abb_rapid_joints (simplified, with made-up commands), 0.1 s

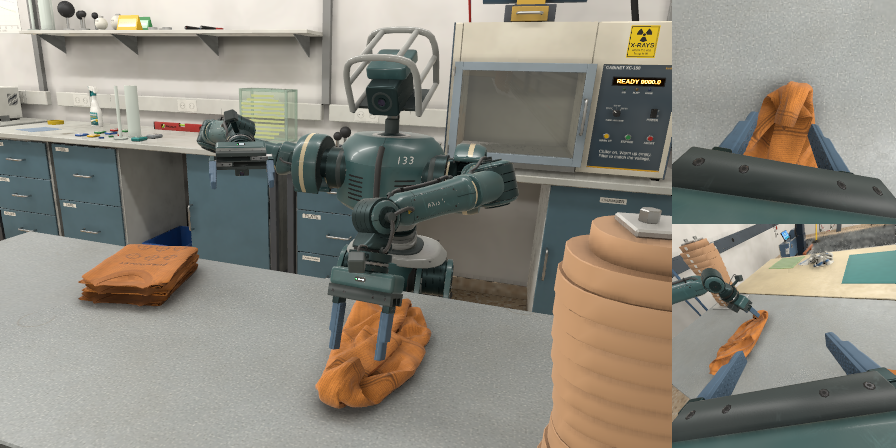R joints 10 100 15 137 89 -39 29, 427 -225 1065, 77 47 -43, 51 -86 -1, 110. L joints 102 14 -108 53 94 -68 29, 680 120 881, 38 0 -93, -18 -98 -8, 70. Torso joints 262. Base. Camera 1359 322 1302, -90 -32 -29, -34 94 2
T_ROB_R: MoveAbsJ [10.0,100.3,14.6,136.6,88.8,-38.6,29.5], v10, fine, tool0;
T_ROB_R: g_MoveTo 110.0;
T_ROB_L: MoveAbsJ [101.8,13.7,-108.1,53.2,94.2,-67.7,28.8], v10, fine, tool0;
T_ROB_L: g_MoveTo 70.3;
Set_torso [261.8];
Set_base [0.0,0.0,0.0];

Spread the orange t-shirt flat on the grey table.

T_ROB_R: MoveAbsJ [10.0,100.3,14.5,136.6,88.7,-38.6,29.5], v10, fine, tool0;
T_ROB_L: MoveAbsJ [105.6,15.4,-108.1,55.1,96.2,-70.3,28.3], v300, fine, tool0;
T_ROB_L: g_MoveTo 72.8;
Set_base [-0.1,-0.1,0.0];
